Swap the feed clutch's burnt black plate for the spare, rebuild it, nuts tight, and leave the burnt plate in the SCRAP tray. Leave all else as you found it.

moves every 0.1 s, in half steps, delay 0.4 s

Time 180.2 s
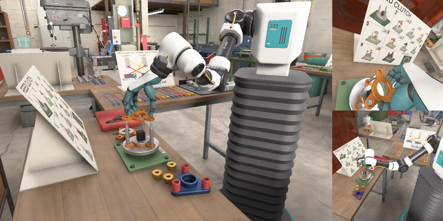C519 R479558410500600500402500518050t515516624i521584625m504579625r488575622l472577610e548541466

R504510506
R502510505496502500500
R503516503
R504518501
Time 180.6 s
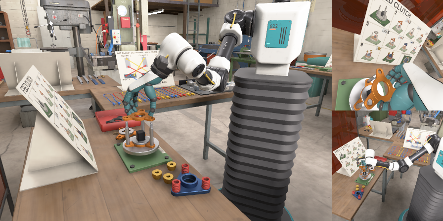C519 R480559410500600499402500518050t515516624i521584625m504579625r488575622l472577610e548542466

R504518500
R502512501
R502508501
R504504501
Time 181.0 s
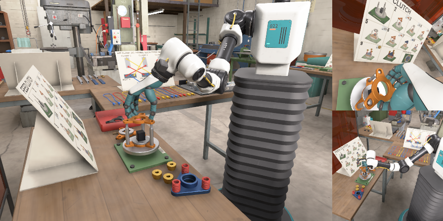C519 R480562410500600496402500519050t515516624i521584625m504579625r488575622l472577610e549544468

R504502501
hold
hold
hold
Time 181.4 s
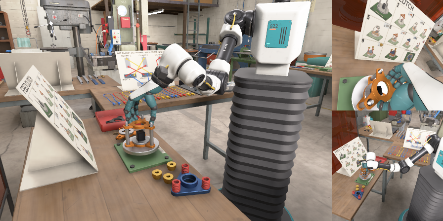C519 R480566410500600496402500519050t515516624i521584625m504579625r488575622l472577610e549545469

R502510501
R502528501
R504540501
R504538501
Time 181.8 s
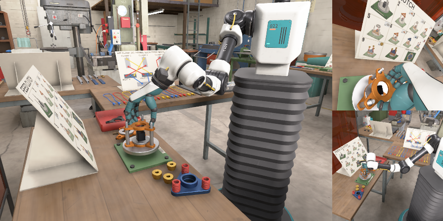C519 R480567410500600496402500519050t515516624i521584625m504579625r488575622l472577610e549545469

R504530501
R502520501
hold
hold
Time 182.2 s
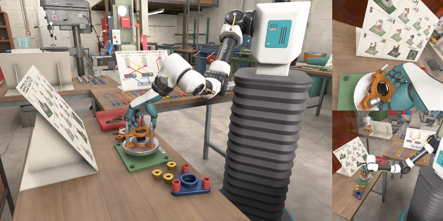C519 R480574410500600496402500519050t515516624i521584625m504579625r488575622l472577610e550547470

hold
R504498501t501511498i500491499m500497499
Rt499500500i500499500m500499500
R504496501t500498500i500502500m500502500r500502500l500502500
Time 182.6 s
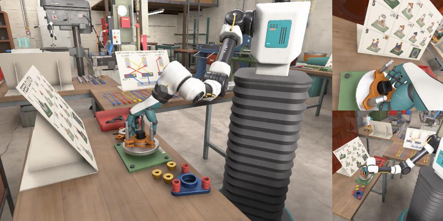C519 R480578410500600496402500519050t515516624i521584625m504579625r488575622l472577610e551548471

Rt500496500i500504500m500505500r500505500l500505500
Rt500488500i500510500m500511500r500515500l500512500
Rt500486500i500512500m500512500r500515500l501512499
Rt500490500i500505500m500508500
Rt500497500i500498500m500503500l501504498
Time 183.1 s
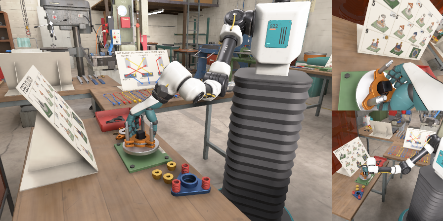C519 R480578410500600496402500519053t515514624i521585625m504579625r488576622l472577610e551548471

Ri500495500l500503499
hold
hold
hold
